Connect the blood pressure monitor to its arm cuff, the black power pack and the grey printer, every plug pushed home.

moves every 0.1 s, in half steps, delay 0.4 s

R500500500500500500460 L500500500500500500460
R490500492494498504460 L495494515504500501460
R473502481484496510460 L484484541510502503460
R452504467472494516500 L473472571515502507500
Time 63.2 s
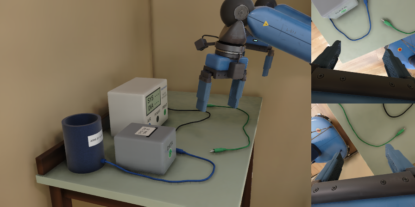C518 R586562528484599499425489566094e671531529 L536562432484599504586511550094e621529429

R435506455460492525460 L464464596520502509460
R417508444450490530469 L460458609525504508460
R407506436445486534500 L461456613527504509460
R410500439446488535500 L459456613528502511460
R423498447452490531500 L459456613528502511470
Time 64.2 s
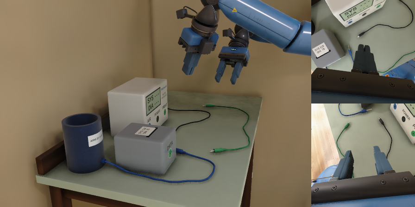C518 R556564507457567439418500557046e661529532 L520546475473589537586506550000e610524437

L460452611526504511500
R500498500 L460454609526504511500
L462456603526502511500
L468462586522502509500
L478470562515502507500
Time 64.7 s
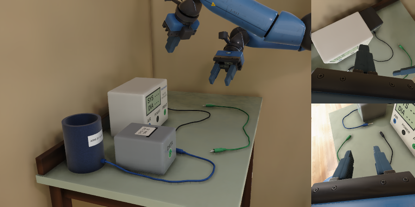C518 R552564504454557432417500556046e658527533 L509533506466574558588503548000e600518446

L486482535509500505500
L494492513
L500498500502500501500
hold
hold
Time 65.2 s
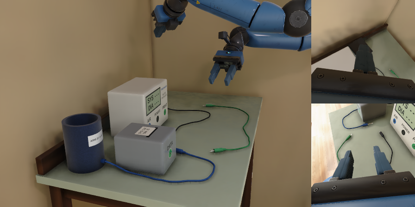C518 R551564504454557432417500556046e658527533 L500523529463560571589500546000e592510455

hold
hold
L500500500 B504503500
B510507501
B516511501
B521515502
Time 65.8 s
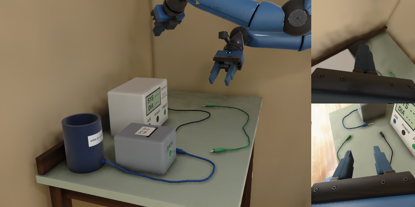C518 R551564504454557432417500556046e658527533 L500523530462559572589500546000e592509455

B525518502
B528520503
B529520503
B528520502
B526519502
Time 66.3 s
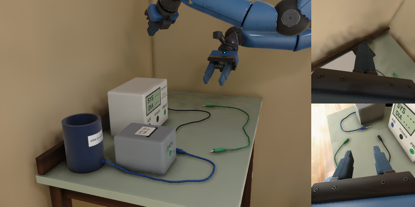C518 R544563502454557432417500556046e650527531 L493522528462559572588500547000e584509453

B524517502
B520514502
B515510501
B509506501
hold
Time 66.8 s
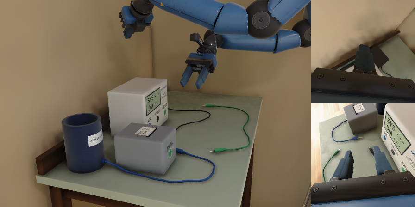C518 R524564496455557432417500555046e631527527 L472523521462559571588500547000e566509448

hold
hold
hold
hold
hold
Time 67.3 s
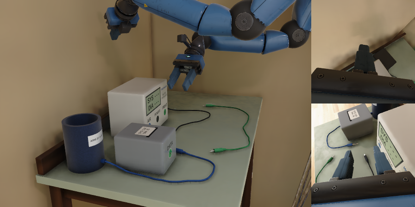C518 R515564494455557431416500555046e622527525 L463524518461559571588500548000e557509445

hold
hold
hold
hold
R502504501 L502504501
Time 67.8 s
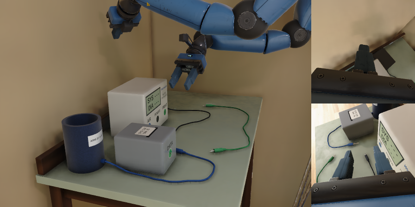C518 R516564494455557431416500555046e622527525 L464523519461559571588500548000e557509446

R500516500e500516500 L500516500e500516500
R498532499e500534500 L498532499e500534500
R498544499e500542500 L498544499e500544500
R500552500e500542500 L500552500e503544499
R502546501e500540500 L502546501e503542499
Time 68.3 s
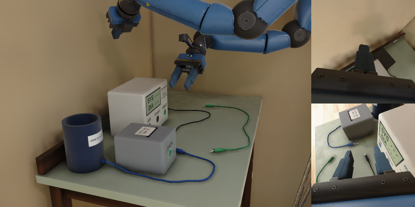C518 R516564494455557431416500555046e622527525 L464523519461559571588500548000e557510446

R502540501e500540500 L502540501e500540500
R500536500e500540500 L500534500e498538499
R500540500e500540500 L501540498e500540500
R500538500e500540500 L500538500e500540500
R500536500e500540500 L500538500e500540500
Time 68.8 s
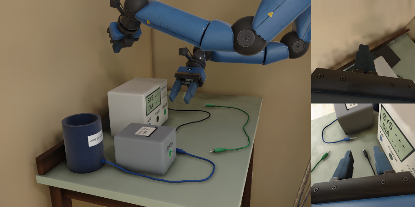C518 R516576494455557431416500555046e622538525 L464536519461559571588500548000e558520445

R500530500e500540500 L500528500e497538501
R501518498e500530500 L500516500e497528501
hold
hold
hold
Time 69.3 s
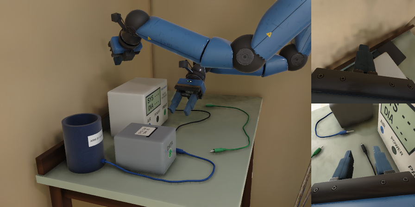C518 R516587494455557431416500555046e622549525 L464546519461559571588500548000e558532445

hold
hold
R490510484500502500500
R481520468500504500500
R475524460500506500500
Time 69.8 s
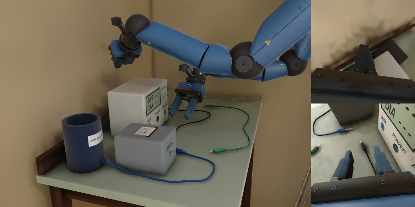C518 R516589494455557431416500555046e622553525 L464548519461559571588500548000e557535446

R476526458500506500500
R481526468500504500500
R489524482500504500500
R493522489
R496522492
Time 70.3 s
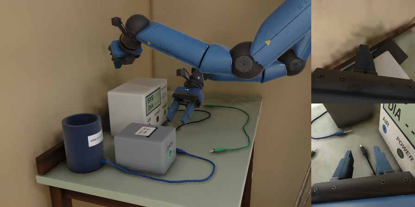C518 R513593488453557433418500557046e620552523 L464548519461559571588500548000e557535446

R497522495
R497522495
hold
R499510497
hold
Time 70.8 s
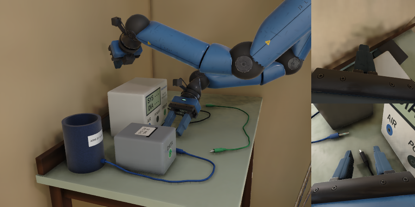C518 R509600482452557434419500559046e616551521 L464548519461559571588500548000e557535446

hold
R501506498
R501504498503500499460
R501504498501500498460
R501504498500500500460
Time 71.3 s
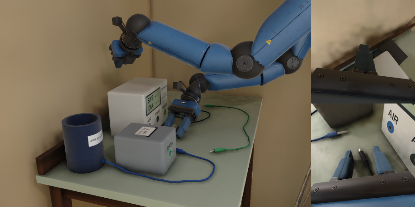C518 R509601482451557434420500559046e615550521 L465548519461559571588500548000e557535446

hold
R500504500500500500462
hold
hold
hold
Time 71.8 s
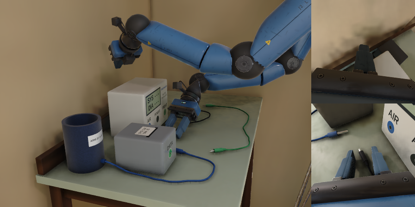C518 R509601482451557434419500559031e615550521 L464548519461559571588500548000e557535446

R500498500 L500504500
R502478501 L498522499
R504454501499500502500 L499540497
R507452504492508512500 L501542498
R508462507479518525500 L503536499
R508474507475528532500 L503520499
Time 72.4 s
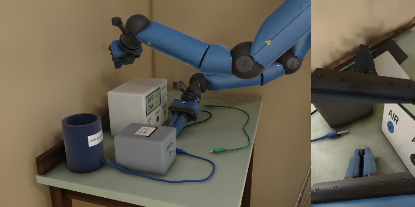C518 R509601482451557434419500559010e616550521 L464549519461559571588500548000e557535445

R507480511474536534500 L500506500
R508486513475538530500
R509490518480540523500
R511494518487542515500
R513496519491542510500
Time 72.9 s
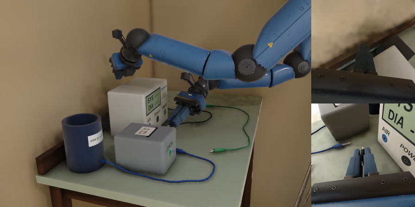C518 R510591484436541435428496569010e627555521 L464558518461559571588500548000e559537445

R512498521498540508500
R512500521503538503500
R506500519504532501500
R501500515503524499500
R500502513501520496500
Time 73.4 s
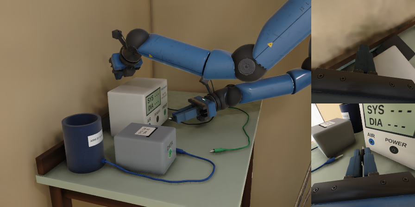C518 R513589488409517461460498592010e643558520 L464558518461559571588500548000e559536445

R499502515501520496500
R493502515498528493500
R486504517494536485500
R484508516493540477500
R485510514490538472500
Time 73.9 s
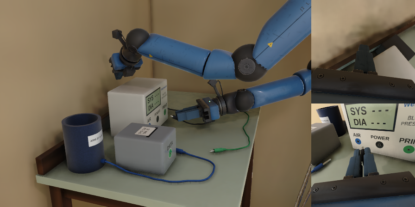C518 R515589493402517488487495599010e647558520 L464558519461559571588500548000e559536445

R486510510488534467500
R489510507489530463500
R492508504490522465500
R497506503492514474500
R499502504496506486500
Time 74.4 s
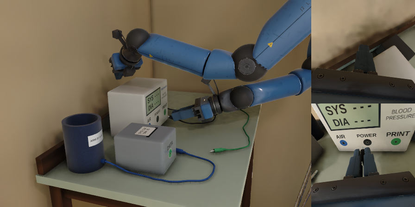C518 R511591497407533518519500598010e639557516 L464558519461559571588500548000e559536445

R499500502
hold
hold
R488498504499502502500 L503514499
R473500510499504502500 L503528499
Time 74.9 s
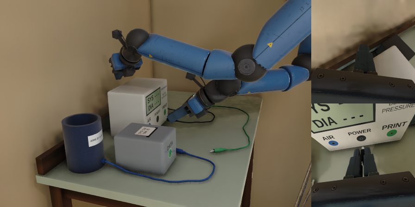C518 R509593498424557530536500593010e628554511 L464558518461559571588500548000e559536445

R469500511 L501528498
R474498508 L500520500
R481498506 L503518499
R487496508 L504514499500502500500
R485496508501502503500 L505514497
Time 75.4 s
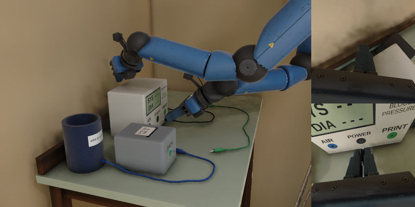C518 R507593499424557531537500593010e625554511 L464561518461559571588500548000e559537444

R480494510503502505500 L507516498
R477494512 L508516496
R477492512503500505500
hold
R477492512
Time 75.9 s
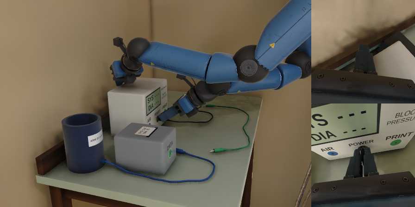C518 R502593501424558531538500593010e621552510 L464564518461558572588501548000e560537444

hold
L509516497
R480492510
R485494508503502505500 L508514496
R492496504501502504500 L507512498
R499496502499502502500 L505508497
R503498499 L504506499
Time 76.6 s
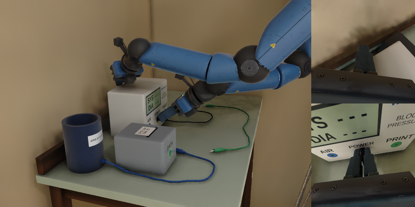C518 R501593501424558530537500593010e620552510 L464564518460557572588501548000e560537444

R504498499 L503504499
R504498499500500500522 L503504499
R502498501
R500498500
hold
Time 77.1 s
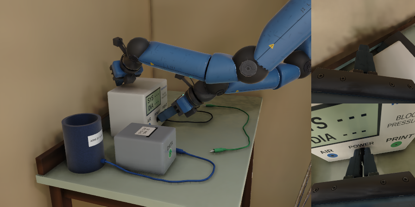C518 R501593501424558531538500593010e621552510 L464564518461558572588500547000e560537444

R500500500
hold
hold
hold
hold
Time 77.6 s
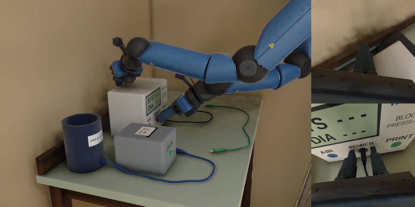C518 R501593501424558531538500593032e621552510 L464564518462558572588500547000e559537444

R514478496 L506482506
R531460495 L511462518
R553460511500504500500 L522462549
R568470535500508500519 L532482576
R577486559500512500500 L531494573
R583502575502514501500 L520498555
R583510580502514501500 L510500528
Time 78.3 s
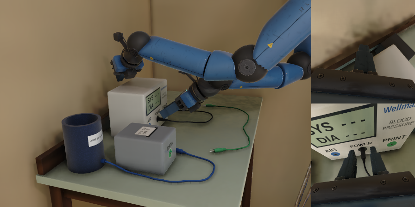C518 R506587501424558531538500592032e624553510 L465559521462559571588500547000e559537445

R584508578499516502500
R585508576500516500500
R584508578502514501500 L501498498
R584508578502514501500
R584508578500516500500
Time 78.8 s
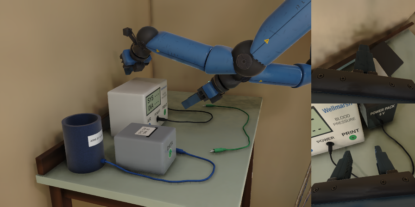C518 R528586519428558539548500587051e644558518 L471558536462559571588500547000e561535453

R581506575500516500500
R574506569502514501500
R557506552502510501500
R537504533500506500500
R520502517500504500500
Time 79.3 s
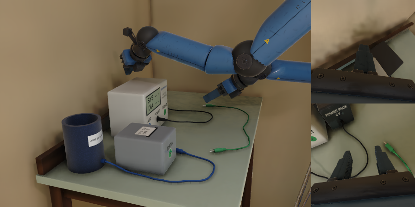C518 R551588541434557549560501580051e667557523 L471558536462559571588500547000e561535452

hold
hold
hold
R500498500
R497500503
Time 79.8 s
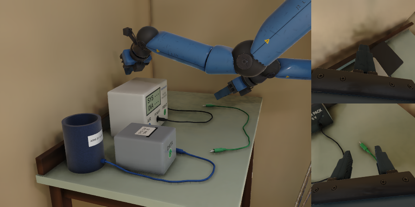C518 R563589551438557554566501576051e679554522 L471558536462559571588500547000e561535452

R482512515500496500500
R467522529501494498500
R464528534501494498500
R467530531500494500500
R477528520
R486526510500498500500
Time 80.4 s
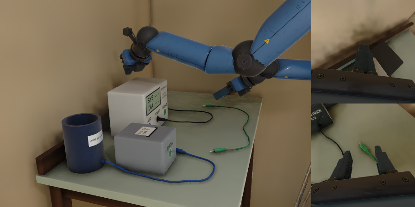C518 R561590553437557553565500576051e678555521 L471558536462559571588500547000e561535452

R494526506
R494524504
R497516503
hold
hold
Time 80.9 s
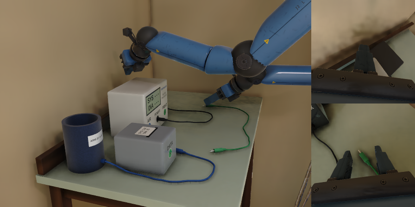C518 R553598560436558550561500579051e670556518 L471558536462559571588500547000e561535452

R500502500500500500460
R500502500500500500460
R500502500500500500460
hold
R500502500501500498462
hold
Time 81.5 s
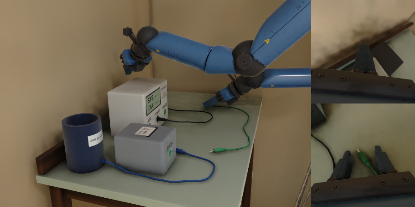C518 R552601560435557550561500579051e669557518 L471558536462559571588500547000e561535452

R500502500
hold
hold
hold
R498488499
